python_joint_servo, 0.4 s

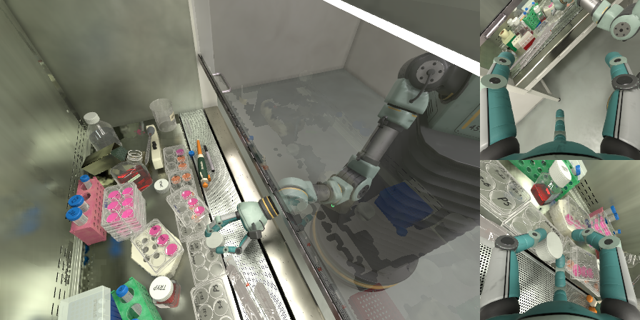R joints 30 6 36 92 146 60 -122, 597 -588 77, 66 -64 -39, -57 -77 31, 49, tips 0 -33 147, 25 15 146, -30 18 147. L joints 59 46 -55 142 -136 68 -83, 403 19 229, 34 -79 -50, -91 -41 2, 142, tips 0 82 147, 71 -41 147, -71 -41 147. Torso joints 341. Camera 792 -430 677, -60 -27 -76, -42 91 1
right.servo_j([0.515, 0.105, 0.625, 1.604, 2.551, 1.051, -2.131])
right.gripper.move(0.049)
right.move_thumb(0.000, -0.033, 0.147)
right.move_index(0.025, 0.015, 0.146)
right.move_middle(-0.030, 0.018, 0.147)
left.servo_j([1.033, 0.798, -0.958, 2.482, -2.372, 1.189, -1.449])
left.gripper.move(0.142)
left.move_thumb(0.000, 0.082, 0.147)
left.move_index(0.071, -0.041, 0.147)
left.move_middle(-0.071, -0.041, 0.147)
torso.move(0.341)

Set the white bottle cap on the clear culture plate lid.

right.servo_j([0.564, 0.127, 0.595, 1.391, 2.476, 0.787, -2.069])
right.gripper.move(0.029)
right.move_thumb(0.000, -0.026, 0.145)
right.move_index(0.022, 0.012, 0.144)
right.move_middle(-0.023, 0.011, 0.144)
left.servo_j([1.032, 0.799, -0.958, 2.483, -2.373, 1.189, -1.449])
